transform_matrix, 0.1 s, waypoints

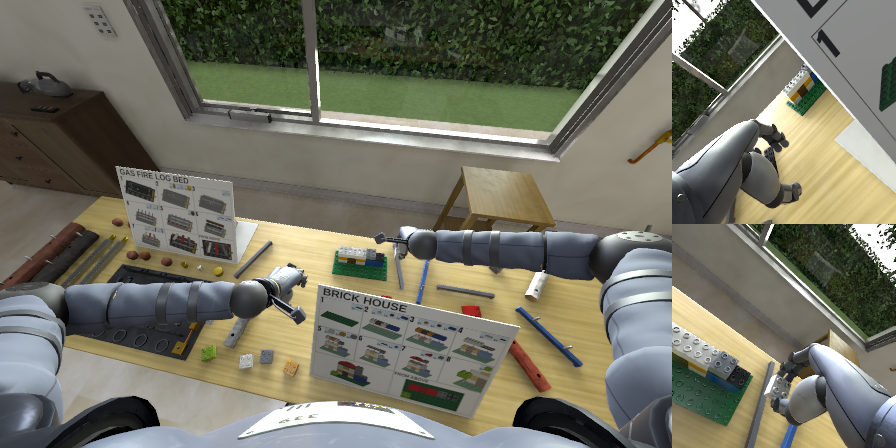R 537 -211 107, 0 0 -100, 98 -18 0, 25, tips 15 26 124, 23 66 125, 6 66 125, -10 43 56, -22 42 51. L 392 120 106, 0 0 -100, -91 40 0, 55, tips 15 -12 124, 23 -81 125, 7 -82 125, -10 -40 66, -21 -39 59. Base. Head 0 52. Camera 126 0 766, 62 0 -78, 0 -100 0
right matrix: 0.175 0.984 -0.003 0.537 0.984 -0.175 -0.001 -0.211 -0.001 -0.003 -1.000 0.107; gripper: 0.025; thumb: 0.015 0.026 0.124; index: 0.023 0.066 0.125; middle: 0.006 0.066 0.125; ring: -0.010 0.043 0.056; little: -0.022 0.042 0.051
left matrix: -0.404 -0.915 0.003 0.392 -0.915 0.404 0.001 0.120 -0.002 -0.002 -1.000 0.106; gripper: 0.055; thumb: 0.015 -0.012 0.124; index: 0.023 -0.081 0.125; middle: 0.007 -0.082 0.125; ring: -0.010 -0.040 0.066; little: -0.021 -0.039 0.059
base: 0.000 0.000 0.000
head: 0.001 0.900

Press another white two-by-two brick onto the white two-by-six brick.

right matrix: 0.195 0.981 0.007 0.541 0.981 -0.195 0.003 -0.184 0.004 0.007 -1.000 0.107; gripper: 0.010; thumb: 0.019 0.065 0.107; index: 0.021 0.046 0.117; middle: 0.005 0.046 0.116; ring: -0.010 0.043 0.055; little: -0.021 0.041 0.053
left matrix: -0.410 -0.912 0.001 0.392 -0.912 0.410 0.003 0.119 -0.003 0.000 -1.000 0.106; gripper: 0.054
base: 0.000 0.000 0.001
